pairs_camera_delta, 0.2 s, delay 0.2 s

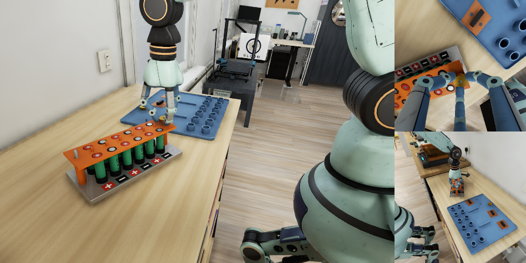R -86 -37 578, -6 87 49, 100 8 -2, 22, tips 0 -18 146, 16 10 146, -17 9 146. Base. Camera 353, 6 -87 -49

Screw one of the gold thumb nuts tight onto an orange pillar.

position x=+0 y=-5 z=-2 rotation rx=+0.5 ry=-7.1 rz=-4.0 grip=+3 thumb thumb_x=+0 thumb_y=-2 thumb_z=+0 index index_x=+2 index_y=+1 index_z=+0 middle middle_x=-2 middle_y=+2 middle_z=+0 | base forward=+0 left=+0 turn_left=+0.0
